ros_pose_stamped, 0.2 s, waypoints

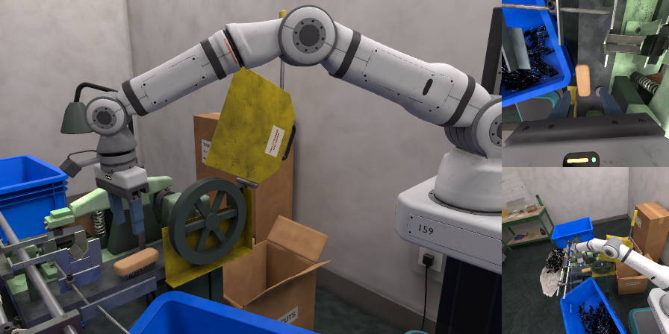R 609 -449 813, -7 -4 -100, 15 -99 3, 55. Camera 881 219 1121, -65 -71 -27, -74 67 -1
pose: {position: {x: 0.6093, y: -0.4490, z: 0.8129}, orientation: {x: 0.996, y: 0.075, z: -0.038, w: 0.015}}
gripper: {position: 0.0553}

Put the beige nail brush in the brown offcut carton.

pose: {position: {x: 0.6089, y: -0.4500, z: 0.8067}, orientation: {x: 0.996, y: 0.076, z: -0.037, w: 0.017}}
